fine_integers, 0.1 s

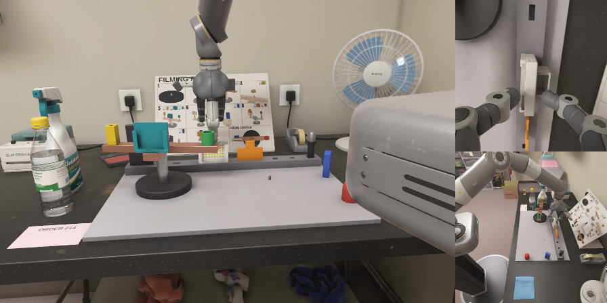R 752 49 120, 5 -2 -100, 94 -34 6, 26, tips 0 -26 176, 30 124 157, 0 23 178, -30 124 157. Camera -33 357 330, 87 -39 -30, -42 -91 -2
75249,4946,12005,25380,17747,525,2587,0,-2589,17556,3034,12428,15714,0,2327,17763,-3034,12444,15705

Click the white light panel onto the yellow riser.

75229,5049,10690,25378,17748,530,1454,0,-1989,17356,3034,12228,15914,0,1428,17463,-3034,12244,15905
